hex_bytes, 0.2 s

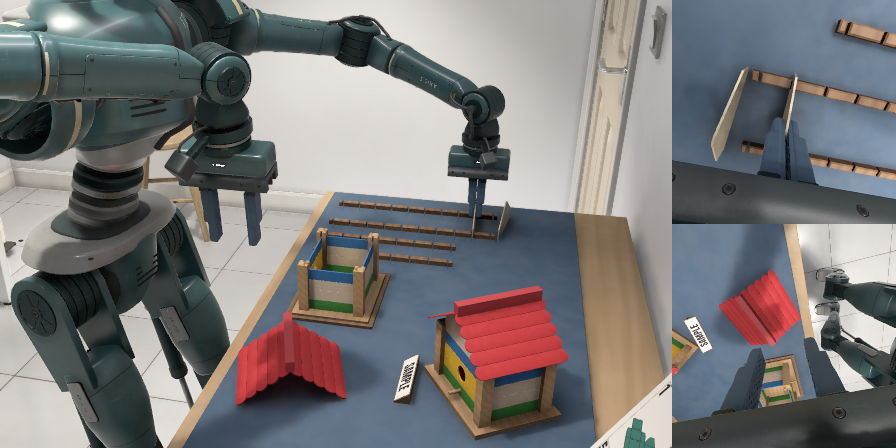R -131 430 859, 2 100 9, -97 0 23, 40. L 264 622 1332, 0 100 0, -97 0 23, 1. Base. Camera 1513, 0 44 90, 100 1 0

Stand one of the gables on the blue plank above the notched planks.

800800800800800800A1E7FF8007CE800800800FFF800800800
